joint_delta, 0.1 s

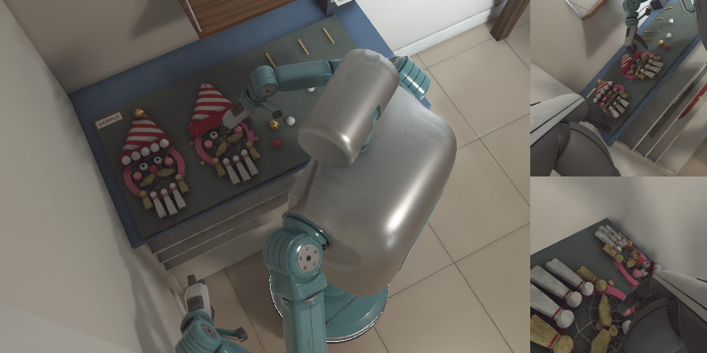R joints 33 31 -48 100 49 -61 -12, 446 -90 77, 0 0 -100, 54 84 0, 47, tips 15 4 126, 15 90 126, 6 43 74. L joints -41 34 78 140 102 -98 -37, 180 410 281, 0 0 -100, -77 64 0, 96, tips 15 12 123, 21 -106 124, 4 -106 125. Torso joints 367. Base. Camera -78 497 1553, 23 -32 -92, -84 -55 -2

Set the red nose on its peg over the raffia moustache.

R401574527633421505608495t500501498i500489500m500500500
